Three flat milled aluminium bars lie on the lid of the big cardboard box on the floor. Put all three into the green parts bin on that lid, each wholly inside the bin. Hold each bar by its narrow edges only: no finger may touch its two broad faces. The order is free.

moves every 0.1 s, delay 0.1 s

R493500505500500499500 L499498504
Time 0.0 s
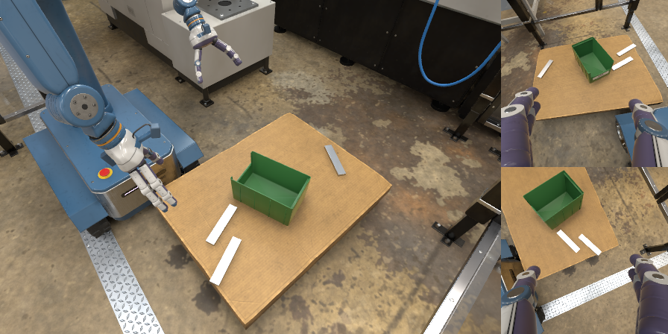C551 R448635344540591500534485407126t500425646i512574647m488574647e393508368 L472640466544573448416514448126t500575645i512426647m488426647e439538552

R492500507 L499498505
L502497504501501499500
L506496503501502499500
L509494502501502499500
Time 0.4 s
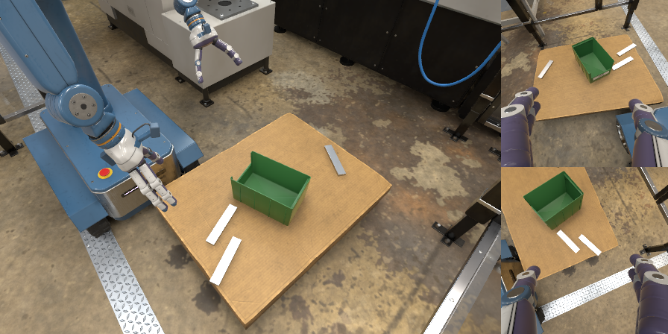C551 R448635345541591501534486407126t500425646i512574647m488574647e393508368 L472640466544573448415515449126t500575645i512426647m488426647e439538552

L512492500501503498500
L515490498501505497500
L517489495501506497500
L517487489501507497500
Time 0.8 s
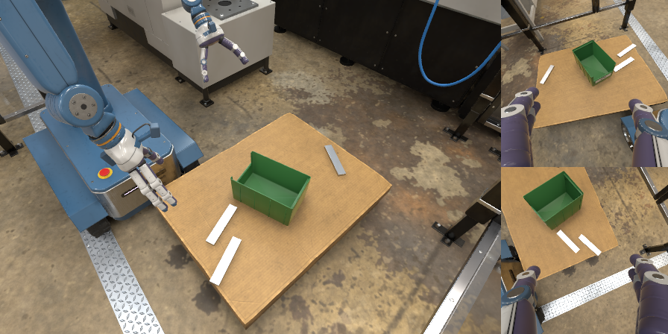C551 R448635345541591501534486407126t500425646i512574647m488574647e393508368 L478638464543572446413518455126t500575645i512426647m488426647e452532546

L515486483500508498500e547476456
L511484476498509499500e544477451
L510484476498508500500e529483465
L508483477498509501500
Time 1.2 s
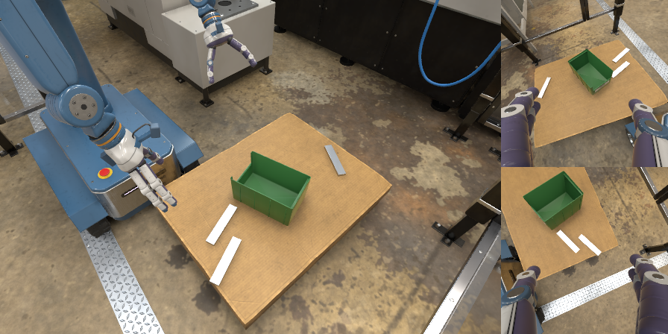C551 R448635345541591501534486407126t500425646i512574647m488574647e393508368 L484634454538571440408520466126t500575645i512426647m488426647e469523531

L503484475499511501500
L497486473499512502500
L493489473499510503500
L491492475499509503500
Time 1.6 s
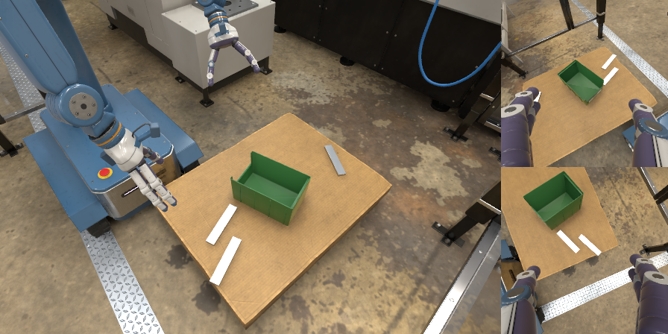C551 R448635345541591501534486407126t500425646i512574647m488574647e393508368 L485630441526571434403517480126t500575645i512426647m488426647e477517520

L490494480499507502500
L490495485499506502500
L492497491499504502500
L496498497
